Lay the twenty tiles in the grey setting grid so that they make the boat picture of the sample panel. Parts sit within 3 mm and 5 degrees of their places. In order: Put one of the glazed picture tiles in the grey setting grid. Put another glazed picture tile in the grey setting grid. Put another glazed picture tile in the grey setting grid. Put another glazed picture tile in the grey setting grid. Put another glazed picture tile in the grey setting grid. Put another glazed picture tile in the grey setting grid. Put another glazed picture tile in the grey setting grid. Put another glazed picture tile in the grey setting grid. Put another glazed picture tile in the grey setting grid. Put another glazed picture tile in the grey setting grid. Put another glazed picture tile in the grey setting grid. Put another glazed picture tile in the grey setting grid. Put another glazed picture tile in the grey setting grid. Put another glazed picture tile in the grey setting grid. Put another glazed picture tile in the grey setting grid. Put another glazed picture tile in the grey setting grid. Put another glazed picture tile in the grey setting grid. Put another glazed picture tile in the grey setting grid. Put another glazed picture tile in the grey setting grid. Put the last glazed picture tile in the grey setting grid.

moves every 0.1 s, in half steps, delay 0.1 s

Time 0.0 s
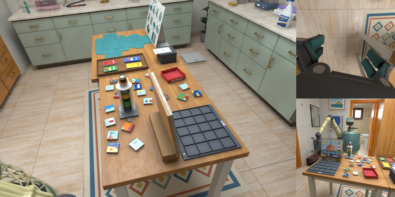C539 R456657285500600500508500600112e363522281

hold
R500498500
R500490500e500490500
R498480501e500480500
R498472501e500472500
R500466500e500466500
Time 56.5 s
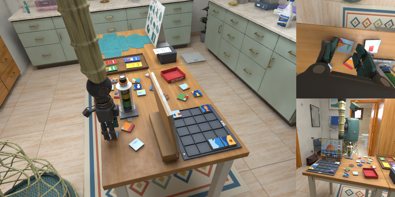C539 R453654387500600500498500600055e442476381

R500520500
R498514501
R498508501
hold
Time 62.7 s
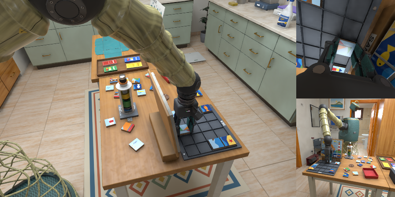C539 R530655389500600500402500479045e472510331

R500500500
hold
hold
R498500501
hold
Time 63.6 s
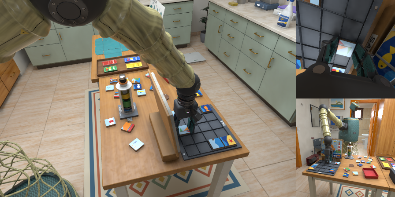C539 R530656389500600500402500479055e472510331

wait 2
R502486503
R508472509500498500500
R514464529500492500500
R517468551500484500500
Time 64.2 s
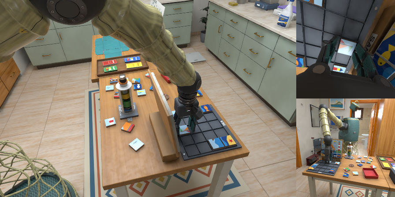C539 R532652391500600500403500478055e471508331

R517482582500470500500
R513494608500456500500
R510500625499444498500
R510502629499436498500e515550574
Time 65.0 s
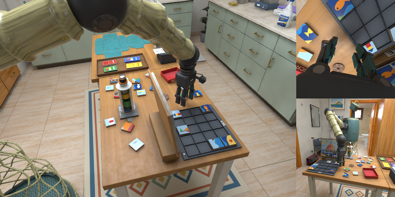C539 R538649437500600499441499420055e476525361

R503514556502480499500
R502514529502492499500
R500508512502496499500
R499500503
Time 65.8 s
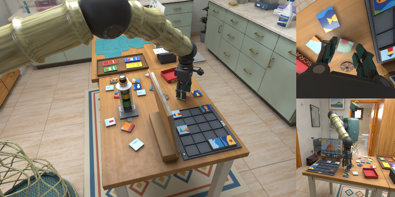C539 R538653448500600500452500412055e476530367

R496514505500508500500
R496520505
R498520501
R500514500
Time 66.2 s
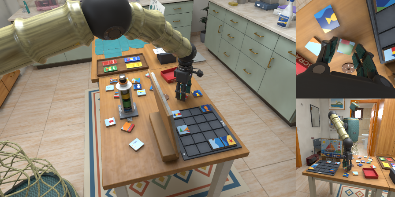C539 R538656448500600500449500414055e476532369

R498508501
R498502501
hold
R500498500500500500475
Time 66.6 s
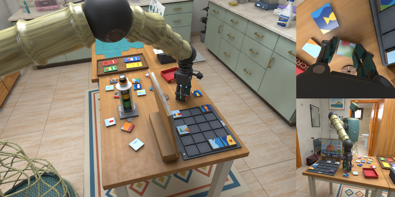C539 R538658448500600500449500414055e476533369

hold
hold
hold
hold
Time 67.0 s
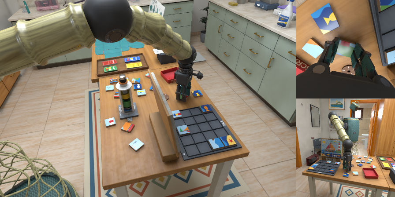C539 R538658448500600500449500414045e476533369

hold
R497484499
R499468498500504500500
R503454491500518500500
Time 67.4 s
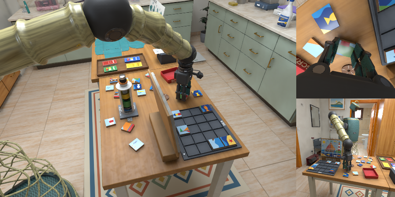C539 R538655448500600500448500414045e475531369

R506450480500536500500
R511460469500562500500
R514474460498586501500e491466487
R513486458498600501500e491470494
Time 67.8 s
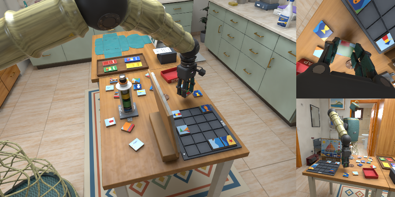C539 R541646440500600500412500453045e474523365

R514492460498604501500e489472502
R512494464499604498500e489474509
R511496466499604498500e489476512
R512498464500604500500e489478519
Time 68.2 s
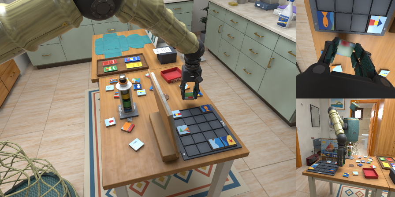C539 R544645433500600500402500521045e472517366

R512500464498602501500e489482519
R513500461498602501500e488482518
R514502460499602498500e489484519
R514510460499588498500e492494517
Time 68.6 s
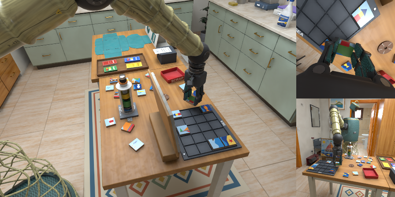C539 R547646424500600500451500587045e469513370

R511516466500570500500
R507520478500544500500
R504520488500520500500
R499514496500506500500
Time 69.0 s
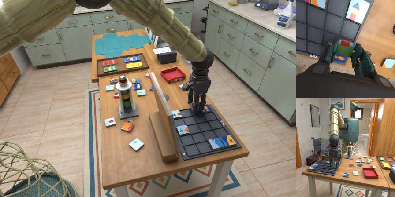C539 R549650419500600500477500597045e469515372

R497504499500502500500
R498498501
hold
hold
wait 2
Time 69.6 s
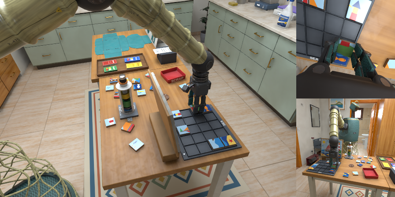C539 R549651419500600500478500597045e469515372

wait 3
R500504500
R501510502500502500500
R499514503
R498514501
R498512501
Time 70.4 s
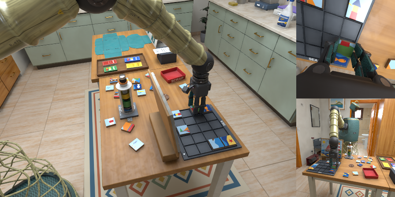C539 R549654420500600500479500598045e470517373

R500510500
hold
R500502500
R498500501
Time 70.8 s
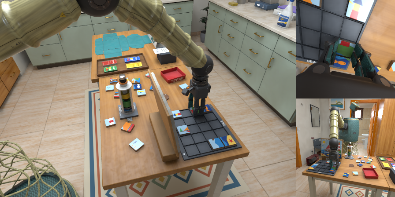C539 R549656420500600500479500598045e470519374

hold
hold
R498500501500500500510
hold
hold
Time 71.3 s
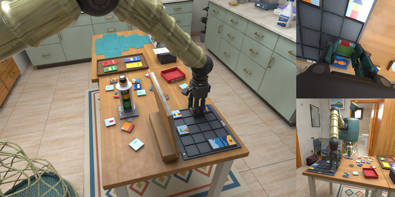C539 R549656420500600500479500598050e470518374

hold
hold
hold
R497484502
R492470505
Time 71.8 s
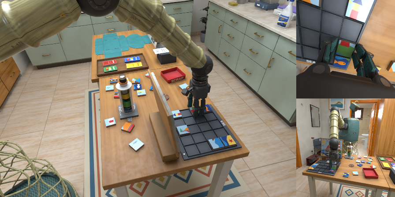C539 R549656420500600500479500598055e470518374

R474460519
R454462535
R429470556500498500500
R409484569
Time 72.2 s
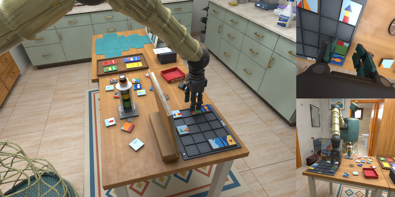C539 R542648425500600500479500598055e465508377

R401494579498498501500
R396498582498496501500
R396500582500496500500e458472556
R396502582
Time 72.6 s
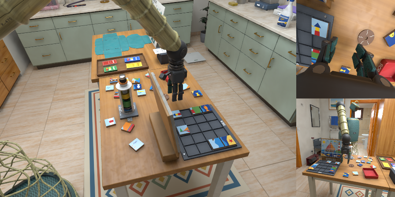C539 R520647442500600500476500597055e455501391

R398504578500498500500
R398504581500496500500
R396502582501496502500
R398502581501496502500
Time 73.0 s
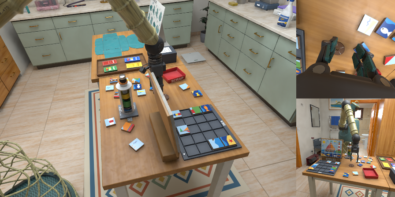C539 R498648460501600500474500597055e444497405

R398504578
R398504581500498500500e444496560
R398504581498498501500
R401504579
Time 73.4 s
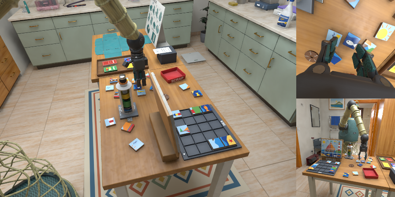C539 R476649478501600500472500596055e431496419

R417510566501498502500
R432512554
R455514534
R474514519
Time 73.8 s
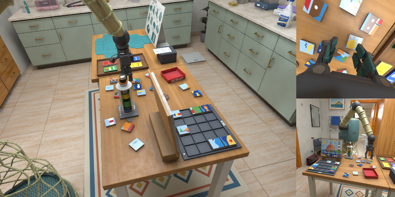C539 R459651491500600500471500596055e421497428

R491508508
hold
R500500500
R499500498
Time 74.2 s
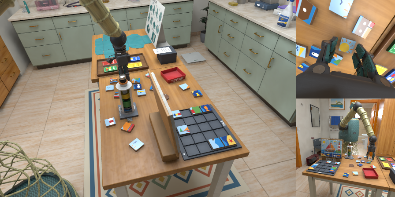C539 R457652493500600500471500596055e421498429

hold
hold
R497508502
R494514506
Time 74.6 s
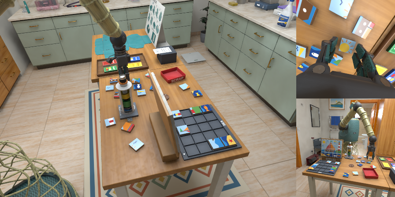C539 R456653493500600500471500596055e421499429

R496520505
R498520501
R500516500
R500508500
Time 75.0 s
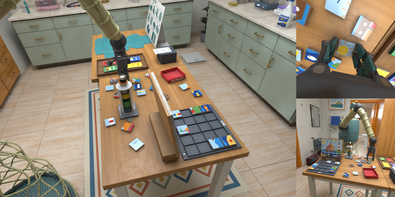C539 R456657493500600500471500596055e421502431

R500502500
hold
R500500500500498500475
hold
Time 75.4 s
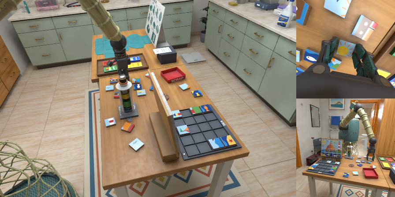C539 R456658493500600500470500595046e422502431

hold
hold
hold
hold
R500484500
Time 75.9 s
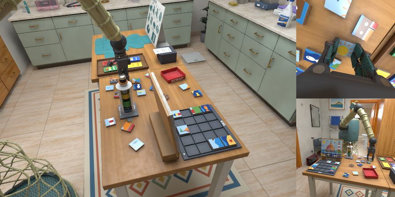C539 R456658493500600500470500595045e422502431

R501468497
R508452490500498500500
R520448480500492500500
R545458459500480500500
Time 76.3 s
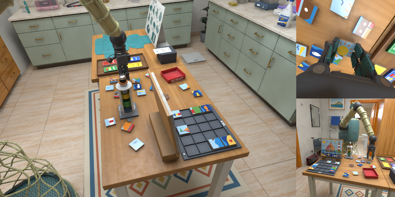C539 R459648490500600500466500594045e422496427

R569474438500470500500e560480435
R586488423500458500500e581492419
R596496416500446500500
R600500418500438500500
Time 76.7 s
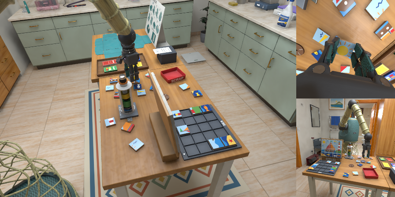C539 R475645476500600500440499580045e437493410

R601500420499434498500
R598500419499432498500
R598498419500432500500
R596498416500432500500
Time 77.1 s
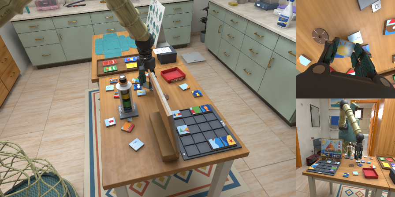C539 R498645458500600500409500541045e455498388

R594500413500434500500e563534392
R592500411499438498500e556536392
R587500407499444498500
R583498403500454500500
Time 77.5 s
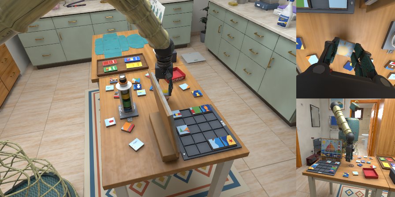C539 R518645438500600500400500495045e468506365

R575498399500466500500
R568498391499480498500
R557498386e514512407
R545498382e508508406
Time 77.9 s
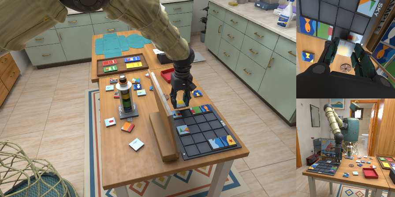C539 R533645415500600500402500479045e472510344

R535500377500500500500
R522498376
R511498374
R500498379
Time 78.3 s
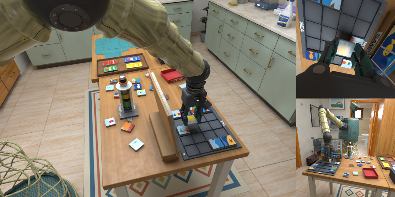C539 R539645387500600500402500478045e471510323

R491502387
R486510409e485502426
R488518434e491508449
R492522462
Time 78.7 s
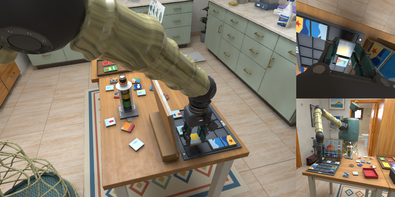C539 R537648367500600500402500478045e468511307

R496518486
R499510498
R498504501
hold
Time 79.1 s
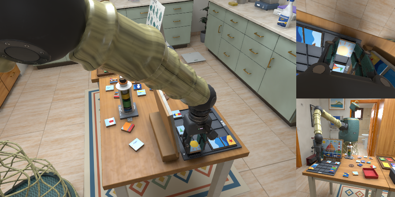C539 R536651364500600500402500479045e469512306

hold
hold
hold
hold
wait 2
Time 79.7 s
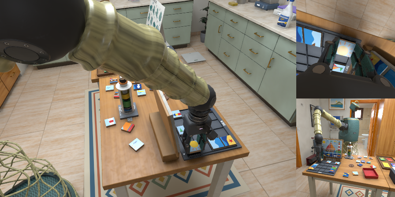C539 R536651364500600500402500479045e469512306

R498504501
R496508501
R496512501
R498512501
R498512501
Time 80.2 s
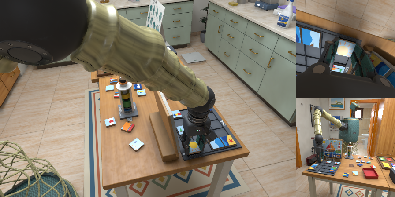C539 R536653364500600500402500479045e470513307

R498510501
hold
R498500501
hold
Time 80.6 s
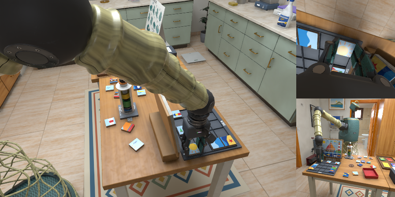C539 R536655364500600500402500479045e470514308

hold
R500500500500500500510
hold
hold
R498498501
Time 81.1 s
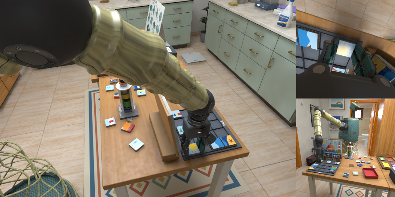C539 R536656364500600500402500479055e470514308

hold
hold
hold
R504486502
R507472507
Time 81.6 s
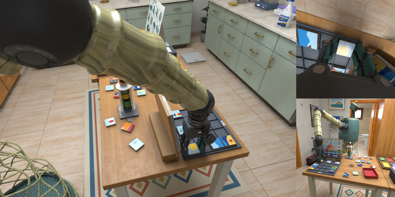C539 R536655364500600500402500479055e470514308

R513464523
R515466541
R511478572500502500500
R501492597500504500500e514500572
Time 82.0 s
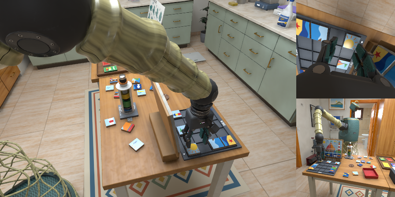C539 R539648374500600500402500479055e470512314

R493498617e515502588
R487498623499504498500e512500595
R479498626500506500500
R475498623502506499500
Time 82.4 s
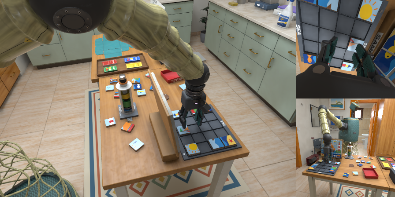C539 R536648403499600499401499483055e473512334

R470500622502504499500
R462500621502504499500
R455500618502506499500
R451498615500506500500e486500585
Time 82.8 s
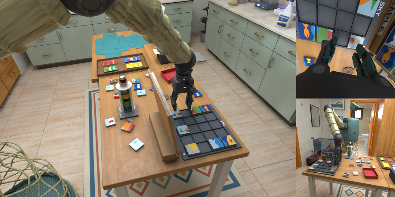C539 R529649426500600500401500486055e472511355

R445498613500506500500e484502582
R440500609502506499500
R432500604502506499500
R426498603500506500500
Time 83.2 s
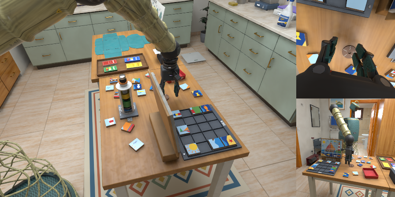C539 R516649450500600500400500491055e467511374

R421498599500506500500
R416500595500506500500e467494574
R412502588
R409502583501504502500
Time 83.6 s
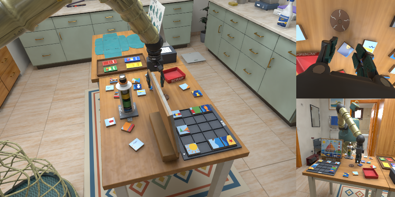C539 R498649471500600499400500495055e459509392

R405500581503504501500
R407500573502504499500
R420504560
R436510544500502500500e474504541
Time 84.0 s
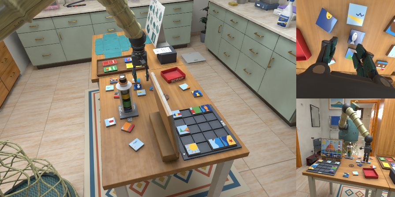C539 R479650487501600500400501498055e449507406

R456514528e486510526
R475514516e492508517
R490506507
hold
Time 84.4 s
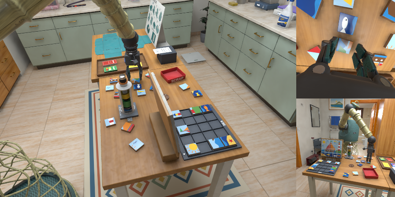C539 R472652491501600500400501498055e447508410

hold
R500500500
hold
hold
hold
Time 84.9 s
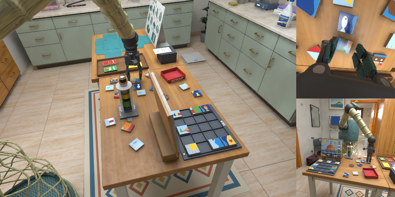C539 R472652491500600500400500498055e447508410

R503502501
R506504501
R506508501
R506512501
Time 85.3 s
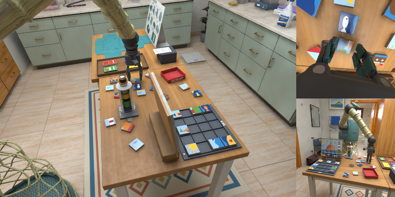C539 R473653491500600500400500498055e448509411

R503518501
R500520500
R500514500
R500508500
